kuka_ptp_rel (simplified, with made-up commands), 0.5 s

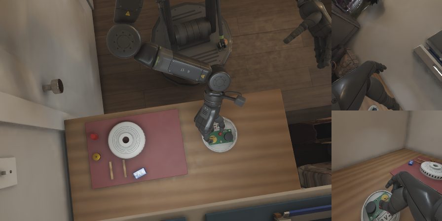R joints 58 32 -85 87 9 -75 147, 598 -176 894, 56 27 -78, 46 -89 3, 24, tips 15 20 124, 15 74 126, 6 43 72, -10 40 63, -22 39 56. L joints 11 17 -27 137 -13 -58 118, 456 73 1161, 65 -76 -4, -76 -65 4, 96, tips 15 12 123, 21 -106 124, 4 -106 125, -13 -107 122, -28 -104 102. Torso joints 382. Base. Camera 576 -360 1826, -12 4 -99, 30 95 0

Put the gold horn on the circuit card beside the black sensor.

R: PTP_REL {A1 -2.30, A2 15.91, A3 1.45, A4 7.00, A5 0.23, A6 6.74, A7 1.74}
R: GRIP(24.1)
R: SET_middle({middle_x 0.0, middle_y -0.3, middle_z 1.4})
R: SET_ring({ring_x 0.1, ring_y -0.2, ring_z 1.6})
R: SET_little({little_x -0.5, little_y -0.1, little_z 1.9})
L: PTP_REL {A1 -0.22, A2 0.04, A3 0.01, A4 -0.09, A5 -0.12, A6 0.29, A7 0.08}
SET_torso({t1 1.3})
